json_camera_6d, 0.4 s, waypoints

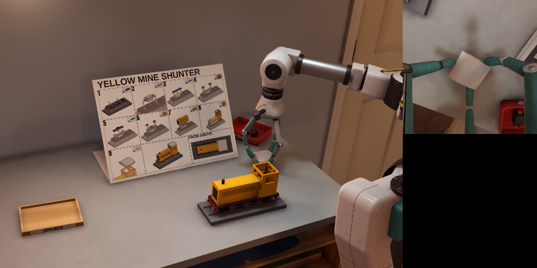R 193 67 1627, -5 87 48, -40 -46 79, 58, tips 0 -34 199, 31 17 199, -31 17 199. Camera 878, 5 -87 -48
{"arm": {"position": [0.193, 0.067, 1.627], "rotation": [-0.913, 0.152, -0.377, -0.403, -0.462, 0.790], "gripper": 0.058, "thumb": [0.000, -0.034, 0.199], "index": [0.031, 0.017, 0.199], "middle": [-0.031, 0.017, 0.199]}}

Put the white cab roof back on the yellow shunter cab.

{"arm": {"position": [0.182, 0.041, 1.470], "rotation": [-0.914, 0.154, -0.376, -0.403, -0.460, 0.791], "gripper": 0.043, "thumb": [0.000, -0.029, 0.198], "index": [0.020, 0.012, 0.197], "middle": [-0.020, 0.012, 0.197]}}
